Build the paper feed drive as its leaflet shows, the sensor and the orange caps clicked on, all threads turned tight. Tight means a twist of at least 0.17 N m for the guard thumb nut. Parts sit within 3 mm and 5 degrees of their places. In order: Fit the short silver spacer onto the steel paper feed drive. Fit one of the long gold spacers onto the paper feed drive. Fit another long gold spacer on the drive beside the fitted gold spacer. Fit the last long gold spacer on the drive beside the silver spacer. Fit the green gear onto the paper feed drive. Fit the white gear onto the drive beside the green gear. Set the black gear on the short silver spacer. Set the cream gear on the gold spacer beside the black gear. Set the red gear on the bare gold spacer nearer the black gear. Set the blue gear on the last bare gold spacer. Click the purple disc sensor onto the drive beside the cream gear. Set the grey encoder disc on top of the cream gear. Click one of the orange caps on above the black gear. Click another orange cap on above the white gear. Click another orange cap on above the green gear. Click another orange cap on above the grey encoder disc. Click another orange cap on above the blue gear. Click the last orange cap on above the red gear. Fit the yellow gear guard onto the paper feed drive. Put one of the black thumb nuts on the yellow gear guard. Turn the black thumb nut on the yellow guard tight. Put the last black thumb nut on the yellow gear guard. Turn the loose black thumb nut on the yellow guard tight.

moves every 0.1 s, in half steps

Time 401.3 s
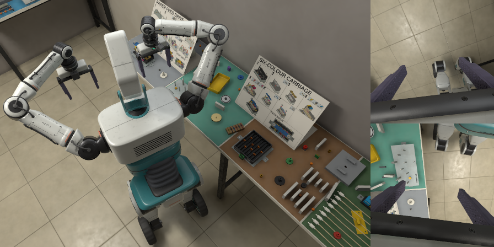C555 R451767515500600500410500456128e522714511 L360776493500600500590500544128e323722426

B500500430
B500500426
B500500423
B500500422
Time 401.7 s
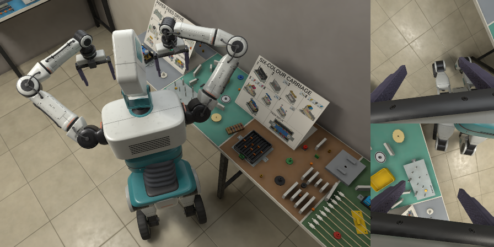C555 R472767511500600500402500478128e541714491 L379776511500600500597500522128e328722453

B500500421
B500500422
B500500424
B500500428
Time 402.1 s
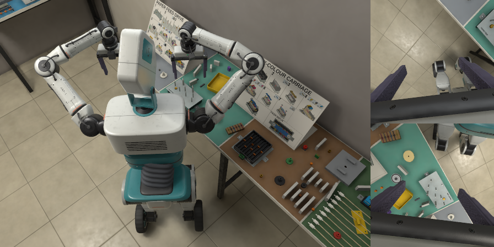C555 R493767502500600500400500502128e555714466 L402776524500600500600500499128e339722480

B500500433
B500500438
B500500444
B500500452
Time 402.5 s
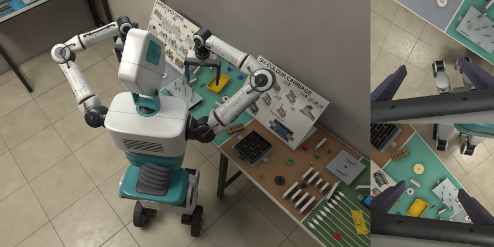C555 R507767491500600500402500520128e561714444 L422776530500600500598500480128e352722500

B500500461
L498500500 B500500470
R498500500 B500500479
B500500489
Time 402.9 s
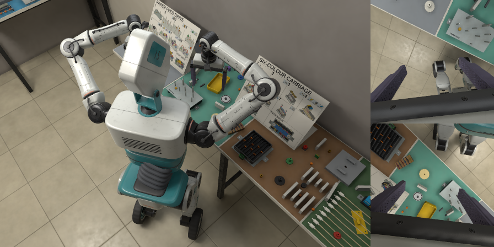C555 R512767486500600500404500528128e563714432 L431776531500600500596500472128e360722508

R498500502 L498500500
hold
hold
hold
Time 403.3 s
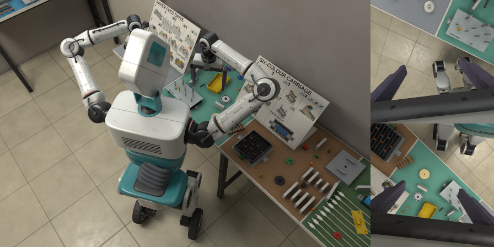C555 R512767486500600500404500528128e562713432 L431776531500600500596500472128e360722509

R509508496 L502504510
R522520489500502500460 L503510524500502500460
R541536482498506500460 L509520543500510500460
R558550474496512501460 L512526561500520500460
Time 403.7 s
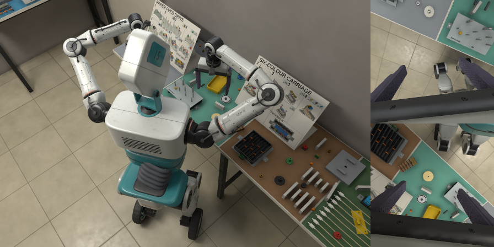C555 R519773483500600499405500531114e567718429 L432779538500600500594500467128e362724511

R569562468494518501460e546558454 L513532573500528500500
R574568465495522503460e544566446 L513534577502532500500
R576566460495522503460e541574443 L514534579502534500460
R574562452494520501463e540590443 L514534581502534500460
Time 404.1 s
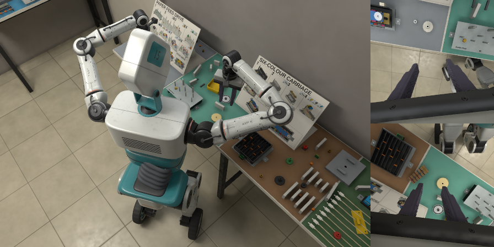C555 R535788475496600495411499546035e577733418 L434786555500600499583499445056e369729517

R572556443496520501500e531602439 L514536581502534500460
R567546438496520501500 L513534575502532500500
R543528452496514499500 L508522551504522499500
R519512474496508499500 L505510525504512499500
